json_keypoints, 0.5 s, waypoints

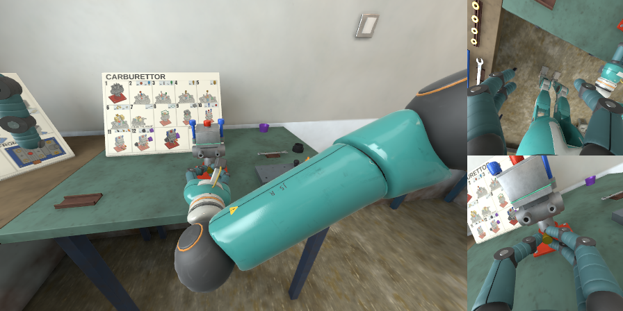R 541 0 55, 99 -1 -15, -6 -94 -33, 5, tips 0 -11 146, 12 10 146, -12 12 147. L 370 239 221, 0 -1 -100, 35 -94 1, 95, tips 0 56 146, 12 -55 147, -12 -56 147. Base. Head -9 29. Camera 198 -14 284, 87 -13 -48, -15 -99 0
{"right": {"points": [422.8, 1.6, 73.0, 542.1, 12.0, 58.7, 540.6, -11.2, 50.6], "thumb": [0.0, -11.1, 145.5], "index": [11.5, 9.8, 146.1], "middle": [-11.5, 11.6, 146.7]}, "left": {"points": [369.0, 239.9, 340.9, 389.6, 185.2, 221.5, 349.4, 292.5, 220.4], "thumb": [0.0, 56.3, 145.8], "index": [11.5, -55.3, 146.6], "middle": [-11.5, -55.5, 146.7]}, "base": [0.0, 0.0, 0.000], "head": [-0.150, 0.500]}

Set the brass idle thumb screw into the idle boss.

{"right": {"points": [423.9, 1.4, 73.7, 543.6, 7.5, 62.4, 541.4, -7.2, 49.0], "thumb": [0.0, -0.3, 141.0], "index": [11.5, 1.1, 142.6], "middle": [-11.5, 1.8, 142.7]}, "left": {"points": [369.0, 239.9, 341.1, 389.7, 185.2, 221.7, 349.4, 292.5, 220.6], "thumb": [0.0, 56.4, 145.8], "index": [11.5, -55.2, 146.8], "middle": [-11.5, -55.9, 146.6]}, "base": [-0.1, 0.0, 0.000], "head": [-0.147, 0.499]}
